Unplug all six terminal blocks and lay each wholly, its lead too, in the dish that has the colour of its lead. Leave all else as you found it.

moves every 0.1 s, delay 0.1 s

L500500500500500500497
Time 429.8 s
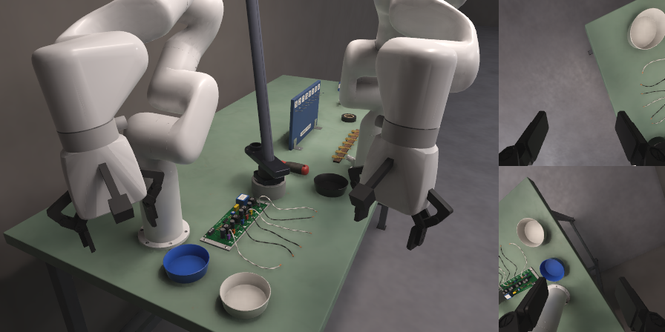C528 R449596372513599497415509448089e468521476 L555598376494600494436501577089e586517481

L497501504500502501500
L492503510500504504490
L484506518499507507500
L478509525499511509490
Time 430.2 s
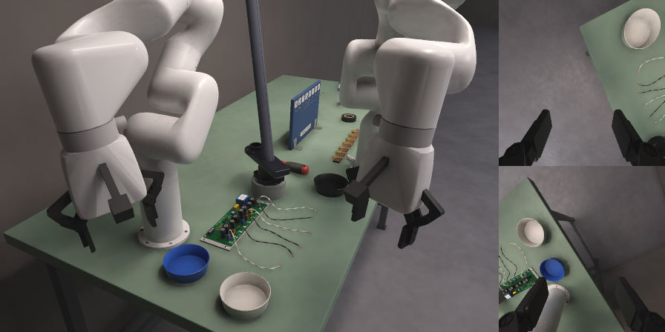C528 R449596372513599497415509448089e468521476 L553599378491599494439499580079e587516482

L473510531499514512500
L471511534499514513489
L472512535498514513500
L470512536498515513488
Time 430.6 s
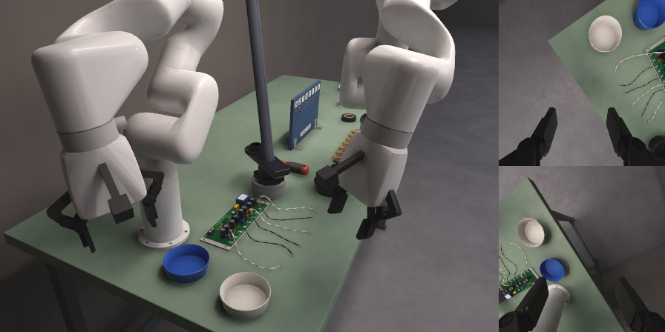C528 R449596372513599497415509448089e468521476 L542603391474597496455492589066e588513489

L471512536499515513500
L470511535499515514488
L470511535499515514500
L471511536499515513489
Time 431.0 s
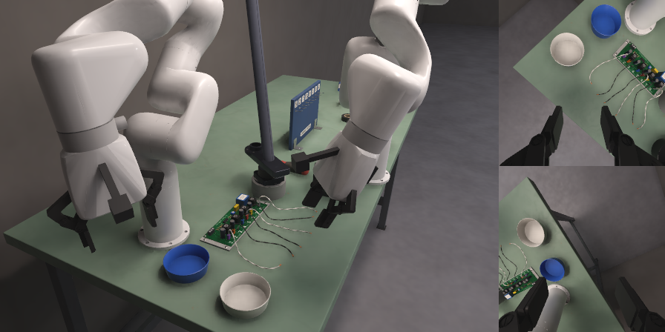C528 R449596372513599497415509448089e468521476 L530608405457590501477488597050e589511496

L471511535499514513500
L471511535499514513489
L470511536499515514500
L471511536499515513489
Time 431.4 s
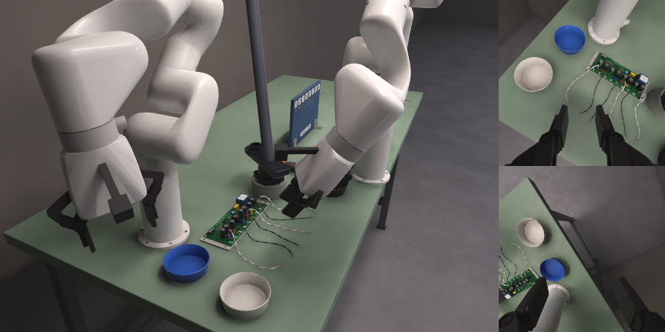C528 R449596372513599497415509448089e468521476 L519612419443581510499487599036e588510498

L471512536499515513500
L471511536499515513489
L472510534499515514500
L476510531499515513491
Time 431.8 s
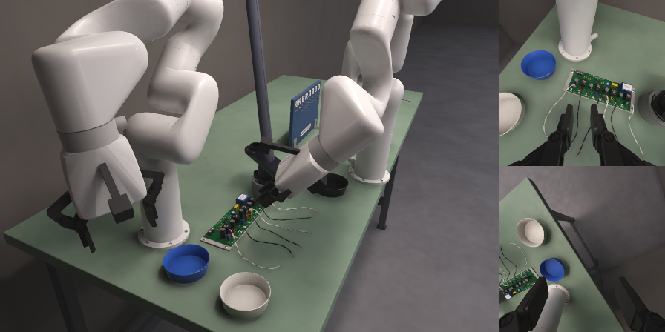C528 R449596372513599497415509448089e468521476 L507617434432570522522491597022e587511497

L480509524499514512500
L485508518499512511500
L488511515500509509500
L488519516500506506500
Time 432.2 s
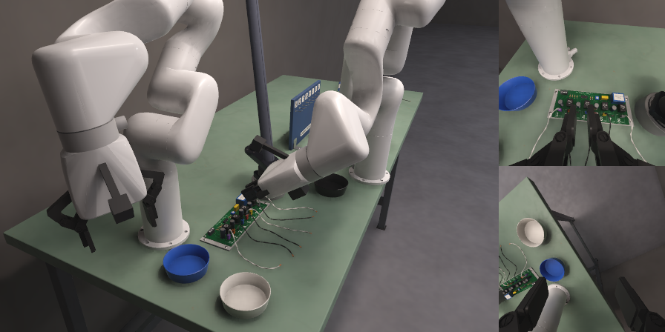C528 R449596372513599497415509448089e468521476 L500620443427559534541497591016e585513491

L489522514500505504500
L493520510500504503500
L498513502500502502500
L499508501500501501500
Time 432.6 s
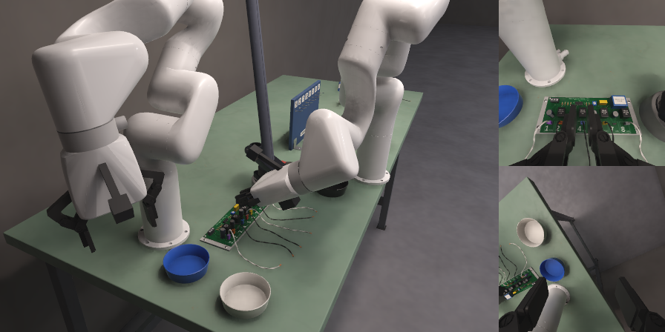C528 R449596372513599497415509448089e468521476 L496628448426555539547499589016e583516483

hold
L500501500
hold
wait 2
L500507500
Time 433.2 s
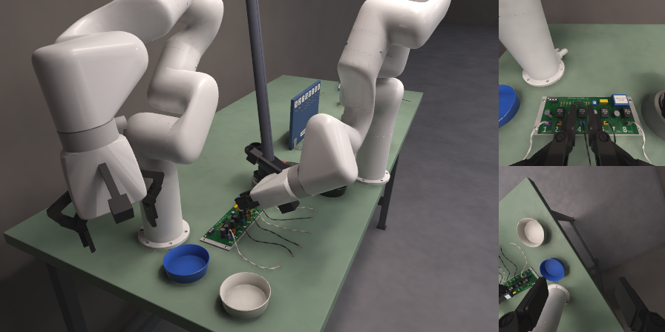C528 R449596372513599497415509448089e468521476 L496630448426555539547500588016e582517481

L500514501
L501518502
L500517501e494507490
L500517500
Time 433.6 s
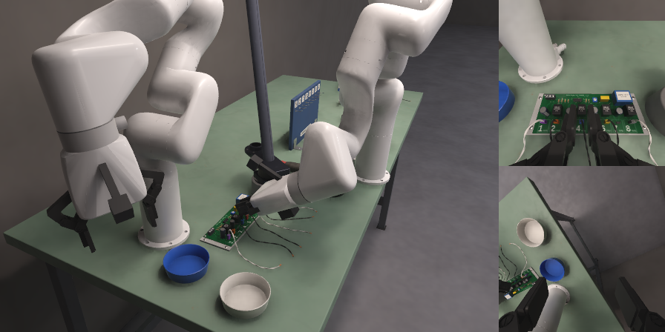C528 R449596372513599497415509448089e468521476 L496635448426555540547500588016e582519478

L500516500
L501514499
L500511501
L500507500
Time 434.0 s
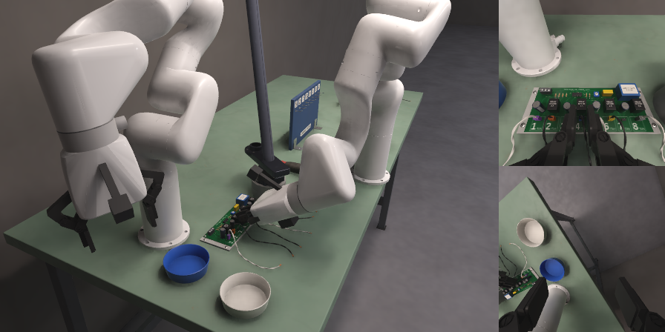C528 R449596372513599497415509448089e468521476 L496641448426555540547500588016e580522474

hold
hold
hold
L500500500500500500484
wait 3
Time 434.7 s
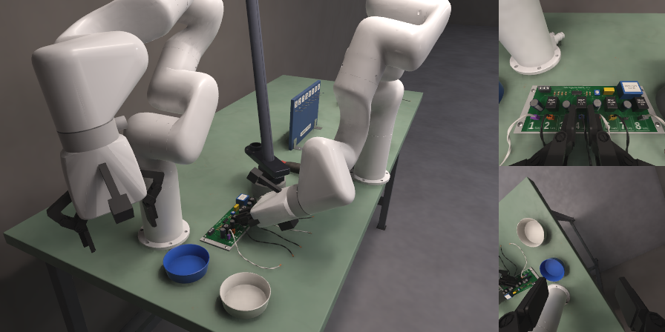C528 R449596372513599497415509448089e468521476 L496642448426555540547500588015e579523472

hold
hold
hold
hold
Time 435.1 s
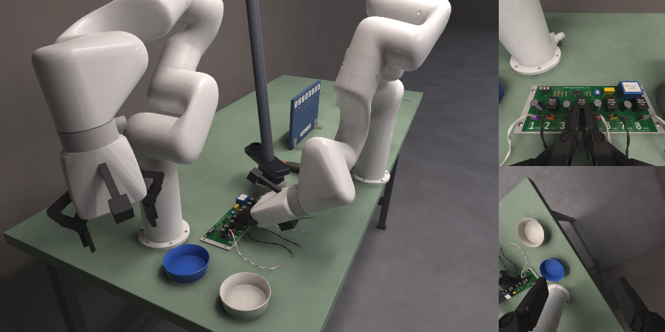C528 R449596372513599497415509448089e468521476 L496642448426555539547500588007e579523472

L500497500
L500491500
L500482500
L501472501
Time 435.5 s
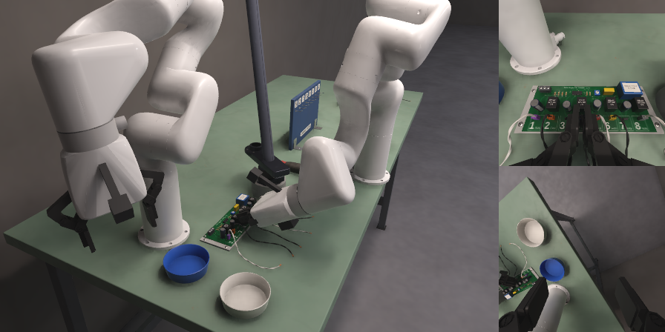C528 R449596372513599497415509448089e468521476 L496641448426555539547500588007e580523473

L504465502500503500500
L508456503499506500500
L511449503499508499500
L512447505499509499500
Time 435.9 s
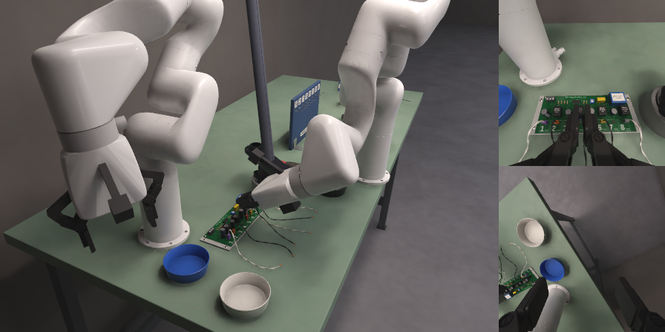C528 R449596372513599497415509448089e468521476 L498628449427555541550501587007e583516483

L516448506500510499500
L521449508500511499500
L529455511499512498500
L537463516499514498500
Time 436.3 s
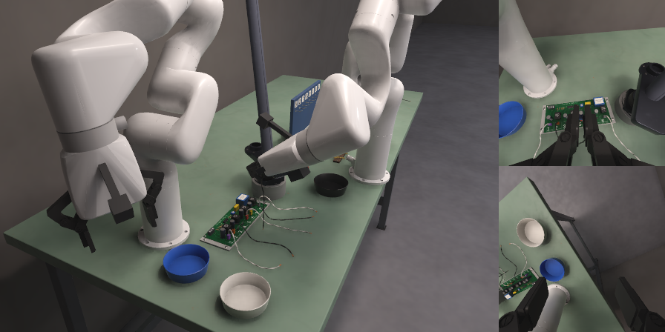C528 R449596372513599497415509448089e468521476 L504607452434557549560501580007e587511498

L545474520499514499500
L550486523500514499500
L551495526500514498500
L550499528500514498500
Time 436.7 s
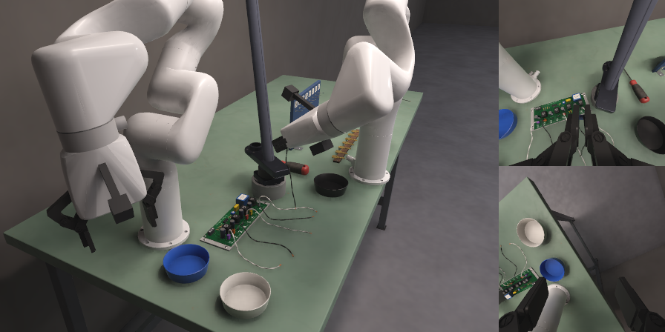C528 R449596372513599497415509448089e468521476 L521596459444560558573502568007e590509511

L546500533499514498500
L543500538499512498500
L538500544499511498500
L532500547500510499500
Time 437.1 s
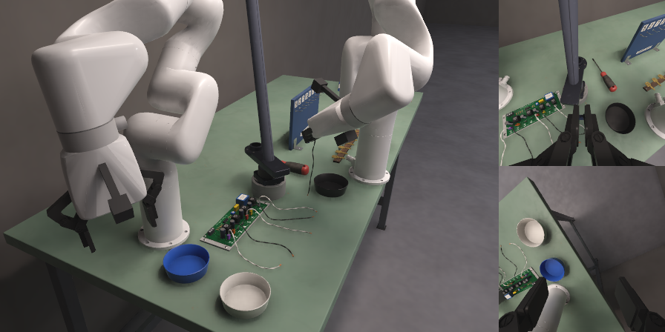C528 R449596372513599497415509448089e468521476 L539596472456562565584501555007e591509522

L527500547500510499500
L524500544500510499500
L520500538499508499500
L516500532500506499500
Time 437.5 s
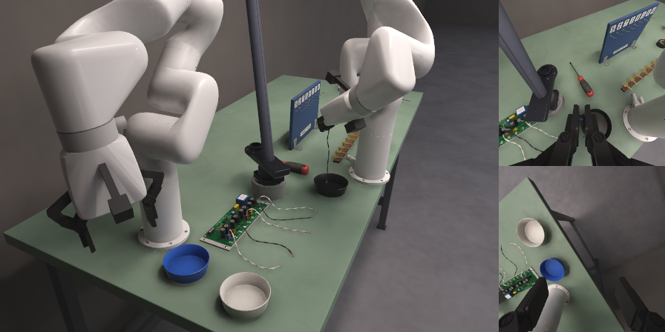C528 R449596372513599497415509448089e468521476 L551596490465564569590501544007e593513540

L512500524500505499500
L508500516
L505500509500502500500
hold
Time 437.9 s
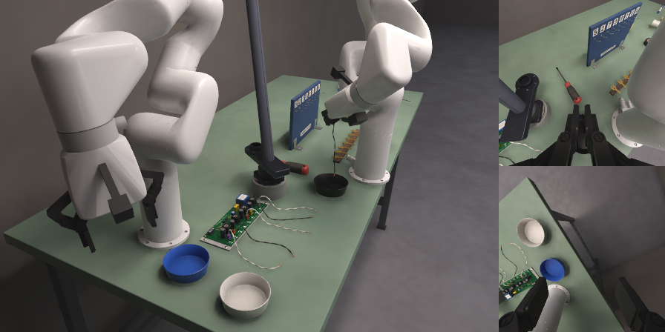C528 R449596372513599497415509448089e468521476 L556596500471565571592500538007e595518551

L501500502
hold
L500500500
hold
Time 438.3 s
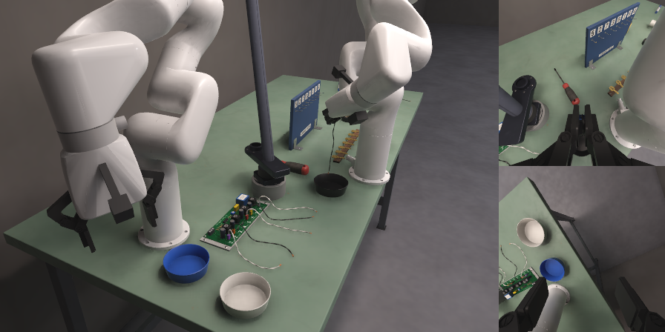C528 R449596372513599497415509448089e468521476 L557596501471564571593500537007e595519552

hold
hold
hold
hold
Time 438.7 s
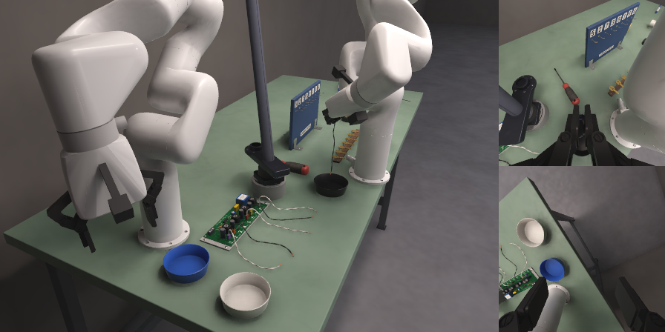C528 R449596372513599497415509448089e468521476 L557596501471564571593500537007e595518552

hold
hold
hold
hold
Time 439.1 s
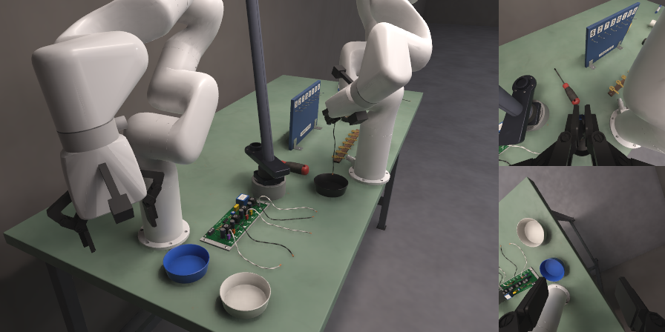C528 R449596372513599497415509448089e468521476 L557596501471564571593500537007e595518552

hold
hold
L500508498
L499517497
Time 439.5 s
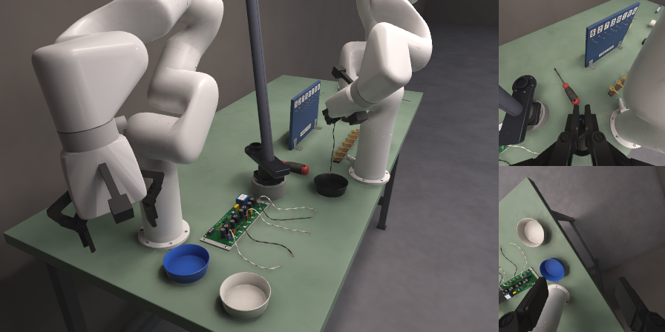C528 R449596372513599497415509448089e468521476 L557596501471564571593500537007e595518552

L499525496
L499528495
L499530497
L499531498
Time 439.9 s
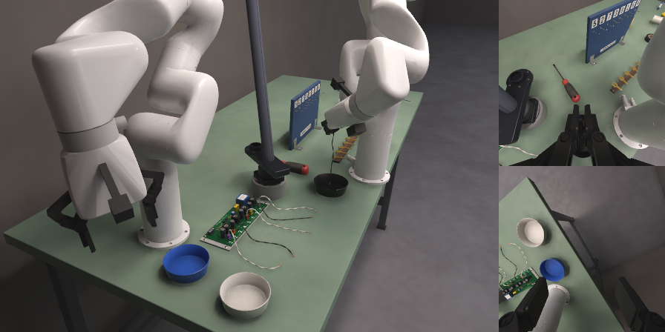C528 R449596372513599497415509448089e468521476 L556604499471564572593500537007e594515545

L499529498
L499528496
L499527495
L500527495
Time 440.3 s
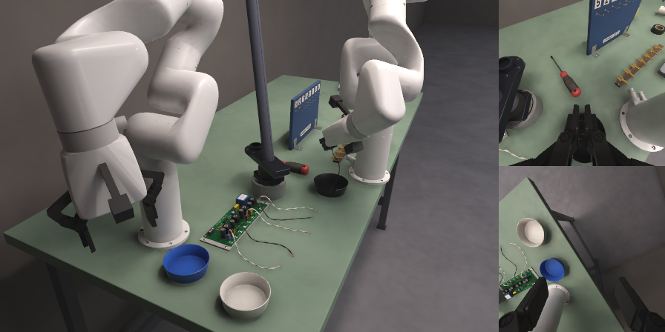C528 R449596372513599497415509448089e468521476 L556616498471564571593500537007e593511535

L499527495
L499527495
L499527495
L499527495
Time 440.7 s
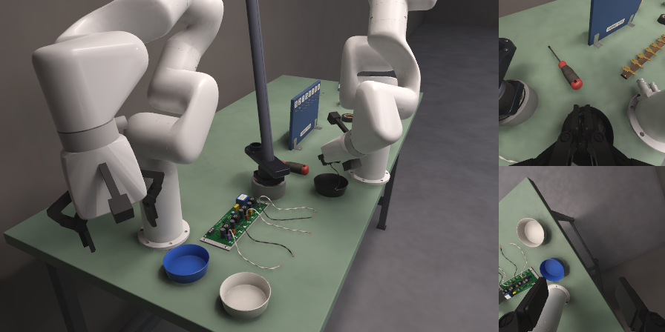C528 R449596372513599497415509448089e468521476 L556627496471564572593500537007e592509522

L499526497
L500525499
L500521500
L500517500
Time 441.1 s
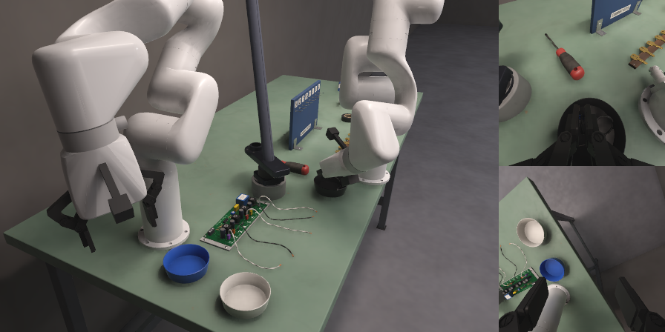C528 R449596372512599497415509448089e468521476 L555638495471564571593500537007e590509507

L500510500
L500504500
hold
hold
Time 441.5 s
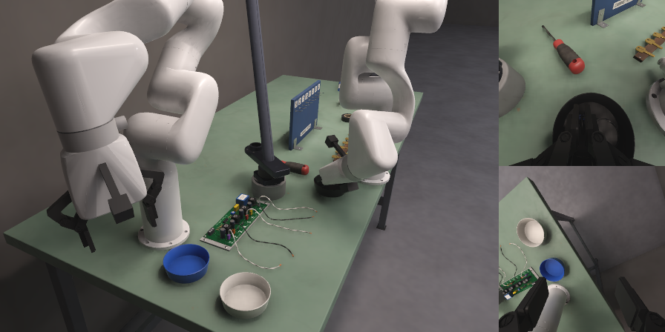C528 R449596372513599497415509448089e468521476 L555642495471564571593500537007e589510501

L500500500500500500510
L500500500500500500509
hold
hold
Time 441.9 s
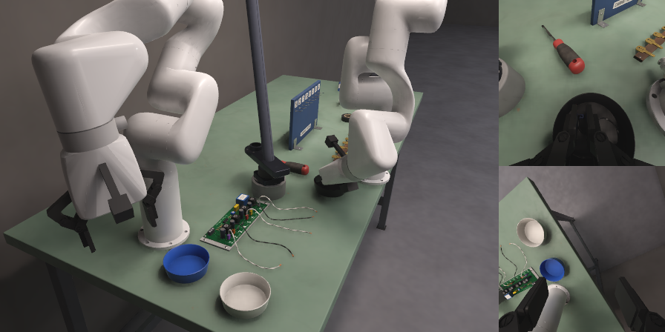C528 R449596372513599497415509448089e468521476 L555642495471564571593500537015e589510501

L500494500
L500485500500500500497
L499471497500499500500
L496459493501498500500
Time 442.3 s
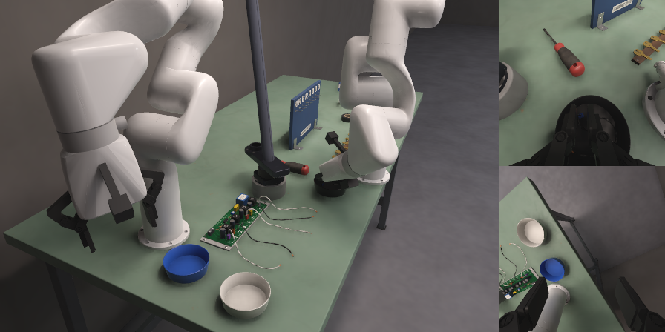C528 R449596372513599497415509448089e468521476 L555638495471565571593500537014e590509505

L490460481501495500500
L481472467502492501500
L474486456503489502500
L471494450503488502500
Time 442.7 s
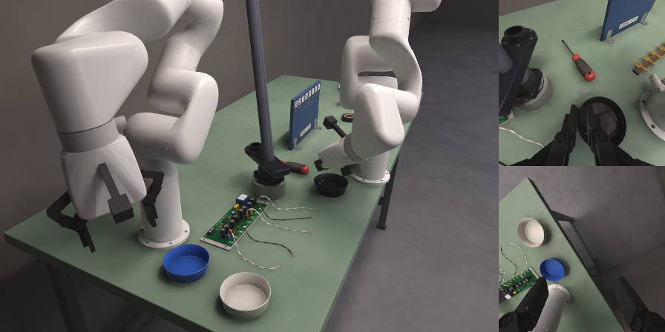C528 R449596372513599497415509448089e468521476 L550625486465564569589500545014e591508517

L469497450502488502500
L466498450501488502500
L461499456502487502500
L455500463502485502500
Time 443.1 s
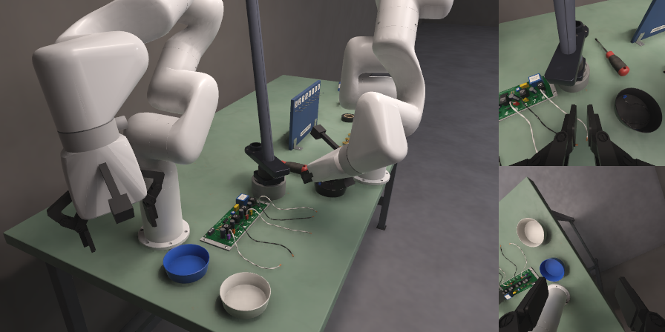C528 R449596372512599497415509448089e468521476 L537624466453561564581501559014e590510500

L449501472502483502500
L445501480501482502500
L445502488502482503500
L447503492501482503500
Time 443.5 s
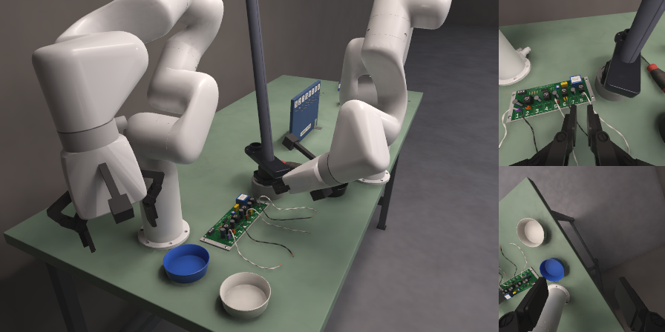C528 R449596372513599497415509448089e468521476 L516624456438558553566500576014e587513491

L456510495501484502500
L468517497501488501500
L482524499501492501500
L490526500500495501500
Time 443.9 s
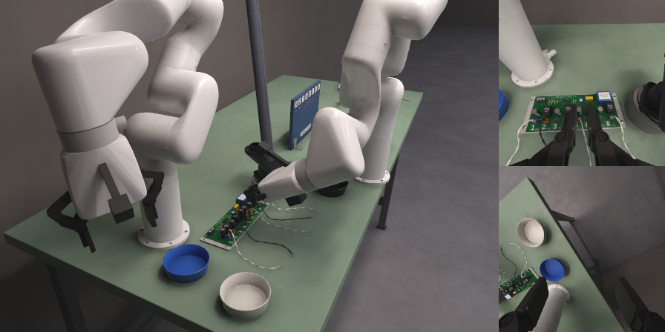C528 R449596372513599497415509448089e468521476 L501629453428555542550499586014e584515486

L496525501
L500522501
L500518501
L500517500
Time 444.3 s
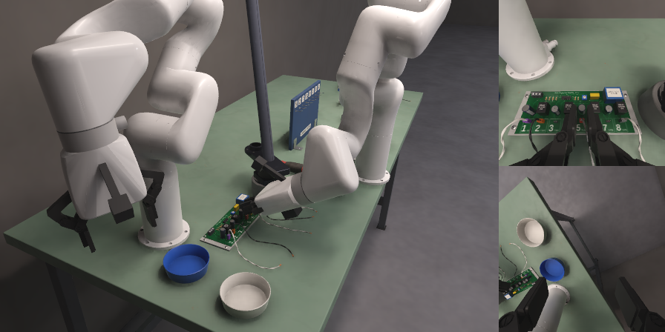C528 R449596372513599497415509448089e468521476 L499638453426554540548500588014e581519479

L500512500
hold
L500501500
hold
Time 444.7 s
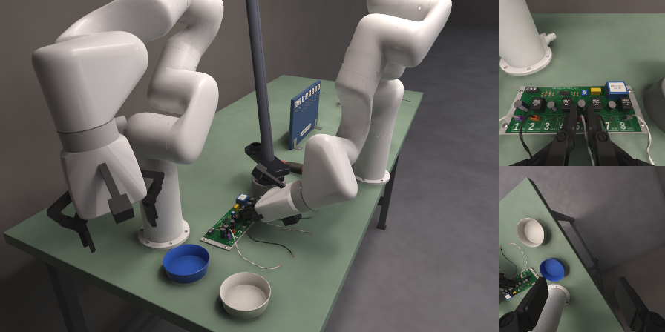C528 R449596372513599497415509448089e468521476 L499642453426554540548500588014e580522475

hold
hold
hold
hold
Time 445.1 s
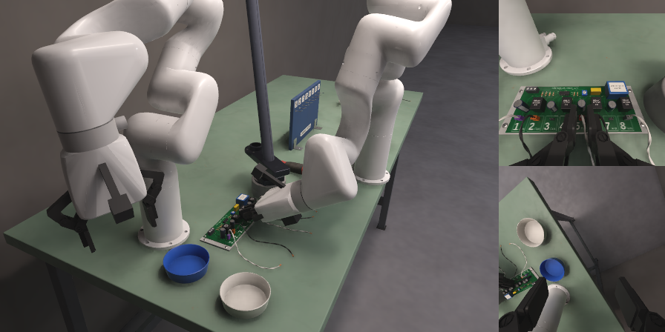C528 R449596372513599497415509448089e468521476 L499642453426554540548500588014e580522475

hold
hold
hold
hold
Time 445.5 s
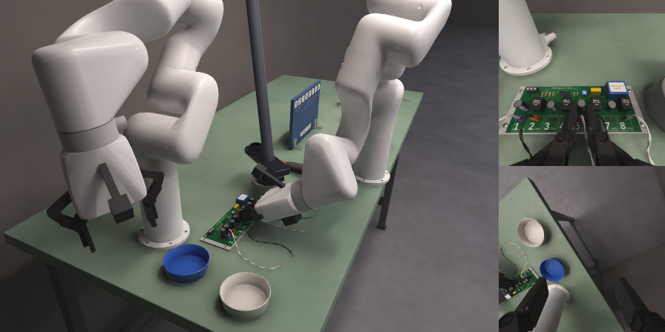C528 R449596372513599497415509448089e468521476 L499642454426554540548500588014e580521475

hold
hold
hold
L500500500500500500486
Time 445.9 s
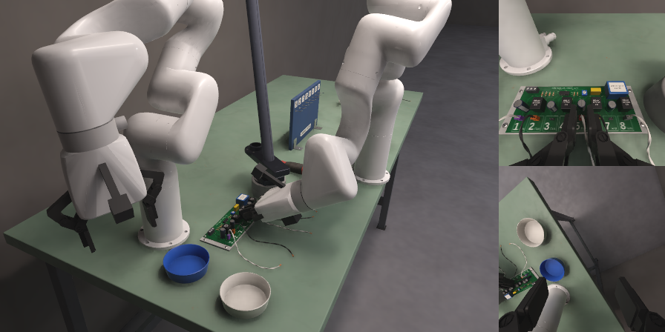C528 R449596372513599497415509448089e468521476 L499642453426554540548500588014e580521475

hold
hold
hold
hold
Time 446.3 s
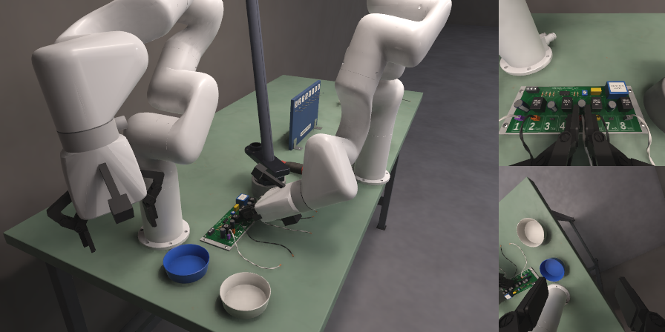C528 R449596372513599497415509448089e468521476 L499642453426554540548500588008e580521475

hold
hold
L500496500
L500490500
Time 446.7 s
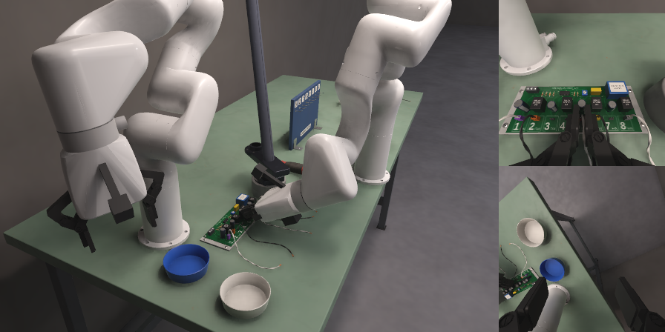C528 R449596372513599497415509448089e468521476 L499642453426554540548500588007e580521475

L500479499
L500470497500499500500
L499462492500497500500
L498454486500495500500
